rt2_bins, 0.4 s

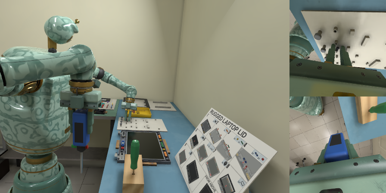R 363 -363 247, 0 0 -100, 100 1 0, 42. L 412 403 21, -4 -39 -92, 99 -10 -1, 15. Base. Camera 572 -924 488, -3 98 -21, 100 5 7

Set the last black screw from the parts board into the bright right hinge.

0 128 128 128 128 128 128 181 128 128 127 128 128 128 254 128 128 128
